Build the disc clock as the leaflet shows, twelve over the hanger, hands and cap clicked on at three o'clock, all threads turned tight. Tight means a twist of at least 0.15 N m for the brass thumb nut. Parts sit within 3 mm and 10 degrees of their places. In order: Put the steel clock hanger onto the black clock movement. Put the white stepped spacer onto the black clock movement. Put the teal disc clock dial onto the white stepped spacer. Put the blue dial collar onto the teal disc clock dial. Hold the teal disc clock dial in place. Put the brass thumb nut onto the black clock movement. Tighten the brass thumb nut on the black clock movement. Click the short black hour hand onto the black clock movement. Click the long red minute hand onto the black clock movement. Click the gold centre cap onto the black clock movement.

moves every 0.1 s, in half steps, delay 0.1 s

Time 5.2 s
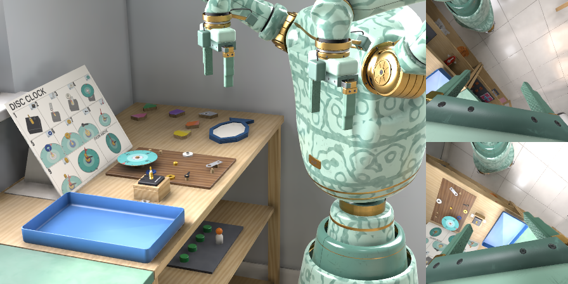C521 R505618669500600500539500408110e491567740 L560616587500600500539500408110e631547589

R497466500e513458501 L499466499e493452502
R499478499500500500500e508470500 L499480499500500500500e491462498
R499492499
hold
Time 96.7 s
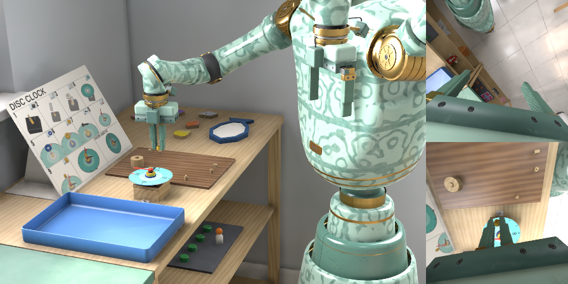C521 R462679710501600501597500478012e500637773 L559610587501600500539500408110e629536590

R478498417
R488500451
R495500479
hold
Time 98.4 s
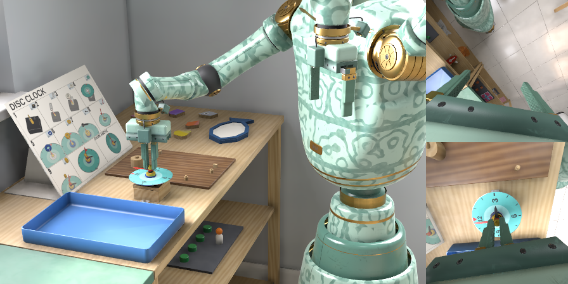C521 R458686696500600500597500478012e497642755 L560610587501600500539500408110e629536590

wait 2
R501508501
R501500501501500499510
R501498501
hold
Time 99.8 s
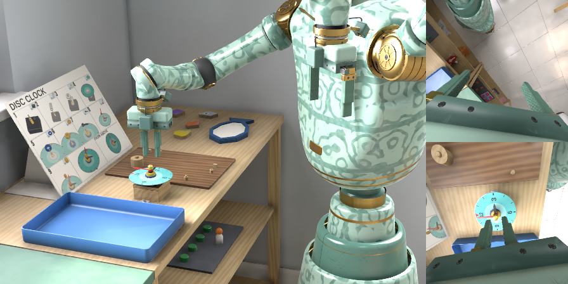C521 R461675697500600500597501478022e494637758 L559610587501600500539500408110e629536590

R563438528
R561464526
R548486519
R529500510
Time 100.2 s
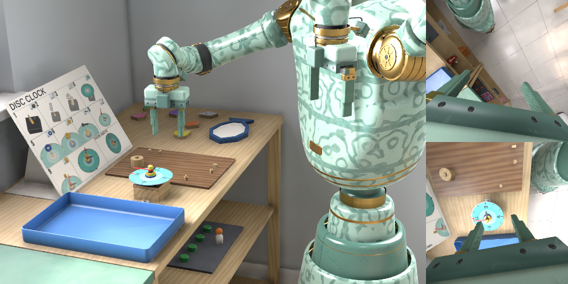C521 R472664702499600500597501478060e492628767 L559610587501600500539500408110e629536590

R512502505
hold
hold
hold
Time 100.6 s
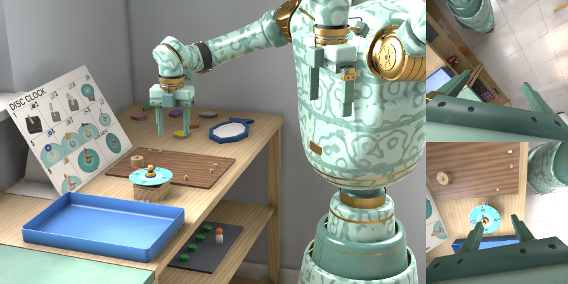C521 R475664703500600501597500478060e493628770 L559610587501600500539500408110e629536590

hold
hold
hold
hold
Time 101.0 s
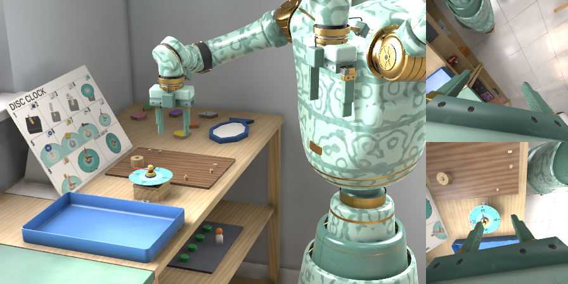C521 R475664703500600501597500478060e493628770 L559610587501600500539500408110e629536590

hold
hold
hold
hold
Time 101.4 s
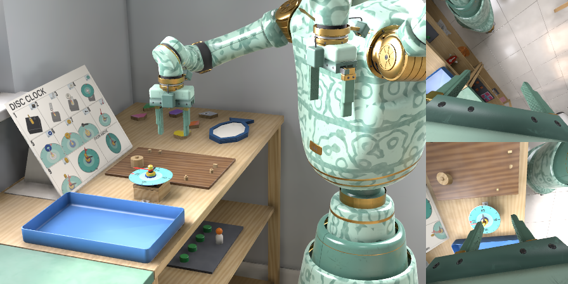C521 R475664703500600501597500478060e493628770 L559610587501600500539500408110e629536590

done
